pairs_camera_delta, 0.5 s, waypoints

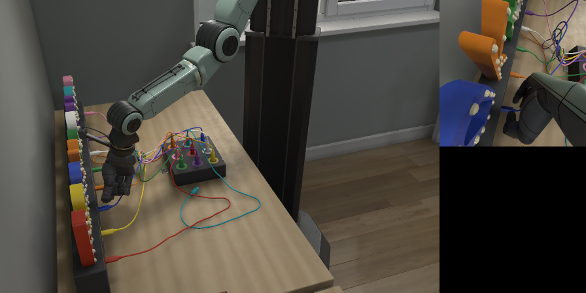R -308 156 1204, -19 98 -6, -7 5 100, 10, tips 23 35 129, 23 78 131, 8 52 90, -14 49 83. Base. Camera 840, -1 -85 -53

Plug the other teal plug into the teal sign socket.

position x=+23 y=-24 z=+6 rotation rx=-0.1 ry=-0.1 rz=+0.0 grip=-1 thumb thumb_x=+0 thumb_y=+0 thumb_z=+0 index index_x=+0 index_y=+0 index_z=+0 middle middle_x=+0 middle_y=+0 middle_z=+0 ring ring_x=+0 ring_y=+0 ring_z=-3 | base forward=+0 left=+0 turn_left=+0.0
